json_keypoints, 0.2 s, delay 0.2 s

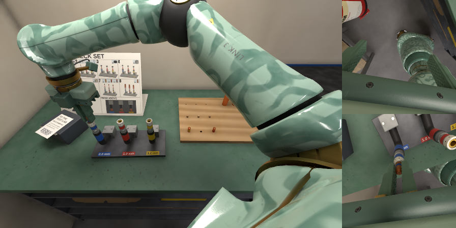R 563 -52 196, 0 0 -100, -76 -65 0, 11. L 383 291 299, 0 0 -100, 0 -100 0, 110. Base. Head -40 44. Camera 157 -52 511, 55 -46 -69, -64 -77 0
{"right": {"points": [563.1, -51.8, 315.7, 575.1, -41.6, 195.8, 551.6, -61.8, 195.7]}, "left": {"points": [383.2, 290.9, 418.5, 383.3, 225.7, 298.6, 383.1, 355.7, 298.4]}, "base": [0.0, 0.0, 0.000], "head": [-0.698, 0.766]}

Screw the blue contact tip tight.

{"right": {"points": [562.6, -52.1, 316.1, 570.9, -46.3, 196.2, 554.5, -57.8, 196.1]}, "left": {"points": [383.1, 290.5, 418.4, 383.1, 225.4, 298.5, 382.9, 355.4, 298.4]}, "base": [0.0, 0.1, 0.000]}
